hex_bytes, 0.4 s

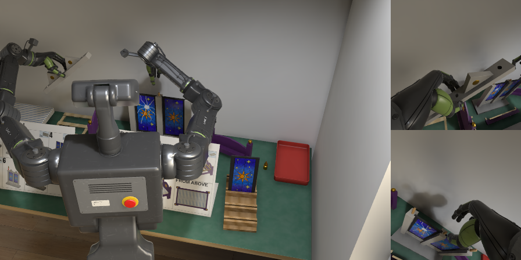R -155 991 1530, 1 100 6, 18 -6 98, 35, tips 15 22 125, 24 71 126, 6 72 125, -10 41 66, -22 39 60. L -528 966 1532, 67 74 -10, -17 2 -99, 26, tips 15 -28 124, 24 -69 125, 7 -69 125, -10 -37 59, -21 -40 52. Base. Camera 1385, 1 64 77, 100 -1 0

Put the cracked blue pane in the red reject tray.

A3D8119F58077F5837A2F8008008008008008008008008008008008008008008007FB8007FD800800800E1E800800800800800800800800800800800800800800800800800800
